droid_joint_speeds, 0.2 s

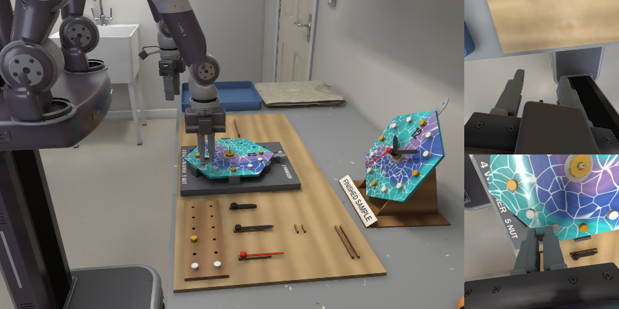R joints -7 21 36 100 -2 24 101, 409 -151 95, 0 -1 -100, 100 -5 1, 11. L joints 14 5 36 121 -1 18 -30, 315 252 130, 0 0 -100, -29 -96 0, 51. Torso joints 722. Base. Camera 379 -992 530, 10 88 -46, 99 -11 0

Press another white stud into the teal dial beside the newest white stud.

[-0.74, 0.24, -0.17, -0.34, -0.01, 0.26, 0.75, 1.00, 0.00, 0.00, 0.00, 0.00, 0.00, 0.00, 0.00, 0.46, 0.000, 0.000, 0.000, 0.00]
